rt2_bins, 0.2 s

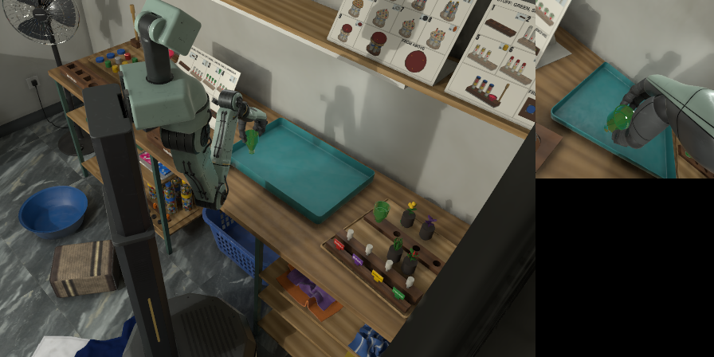R 410 368 217, 0 -1 -100, 91 42 0, 51, tips 20 21 149, 30 91 150, 7 92 149, -14 52 67. Base. Camera -116 -1086 1400, 28 68 -68, 93 -36 3

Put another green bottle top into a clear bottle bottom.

0 103 156 130 127 128 140 174 128 128 128 128 128 128 128 128 128 128 128 128 128 128 128
